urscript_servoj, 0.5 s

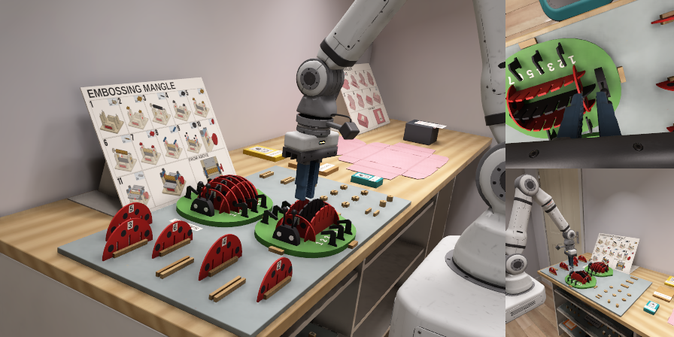R joints 4 14 133 1 33 8, 426 -22 127, 0 1 -100, 21 98 1, 15. Torso joints 540. Base. Camera -6 884 459, 50 -82 -28, -83 -54 10
servoj([0.0630, 0.2409, 2.3215, 0.0101, 0.5782, 0.1411])
rq_move(220)
set_torso([0.540])
set_base([0.000, 0.000, 0.0000])

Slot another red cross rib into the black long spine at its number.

servoj([-0.1840, 0.1726, 2.3546, 0.0044, 0.6044, 0.9306])
rq_move(165)
set_base([0.000, 0.000, 0.0001])
